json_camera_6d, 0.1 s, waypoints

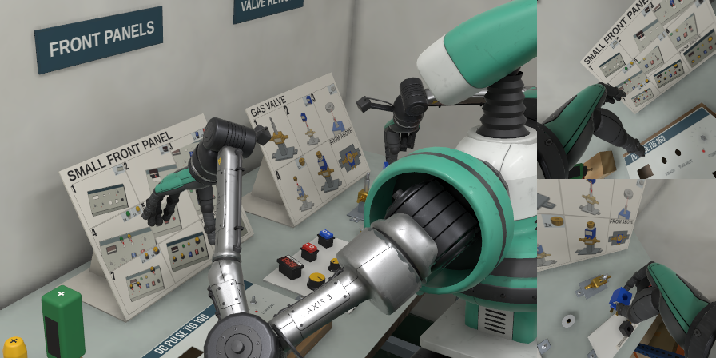R 287 -36 1642, -3 92 39, 3 -39 92, 14, tips 15 26 124, 16 65 125, 7 45 62, -10 43 56, -22 42 51. L -139 82 1198, -4 91 41, 78 28 -56, 96, tips 15 12 123, 21 -106 124, 4 -106 125, -13 -107 122, -28 -104 102. Base. Camera 779, 4 -91 -41
{"right": {"position": [0.287, -0.036, 1.642], "rotation": [-0.999, -0.037, 0.012, 0.025, -0.393, 0.919], "gripper": 0.014, "thumb": [0.015, 0.026, 0.124], "index": [0.016, 0.065, 0.125], "middle": [0.007, 0.045, 0.062], "ring": [-0.010, 0.043, 0.056], "little": [-0.022, 0.042, 0.051]}, "left": {"position": [-0.139, 0.082, 1.198], "rotation": [0.624, -0.294, 0.724, 0.780, 0.284, -0.557], "gripper": 0.096, "thumb": [0.015, 0.012, 0.123], "index": [0.021, -0.106, 0.124], "middle": [0.004, -0.106, 0.125], "ring": [-0.013, -0.107, 0.122], "little": [-0.028, -0.104, 0.102]}, "base": [0.000, 0.000, 0.000]}

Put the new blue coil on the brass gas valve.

{"right": {"position": [0.255, -0.052, 1.672], "rotation": [-0.748, 0.241, -0.618, -0.662, -0.320, 0.677], "gripper": 0.000, "thumb": [0.017, 0.046, 0.118], "index": [0.019, 0.044, 0.118], "middle": [0.007, 0.045, 0.062], "ring": [-0.010, 0.042, 0.056], "little": [-0.021, 0.041, 0.051]}, "left": {"position": [-0.139, 0.082, 1.198], "rotation": [0.624, -0.294, 0.724, 0.780, 0.285, -0.557], "gripper": 0.096, "thumb": [0.015, 0.012, 0.123], "index": [0.021, -0.106, 0.124], "middle": [0.004, -0.106, 0.125], "ring": [-0.013, -0.107, 0.122], "little": [-0.028, -0.104, 0.102]}, "base": [0.000, 0.000, 0.000]}
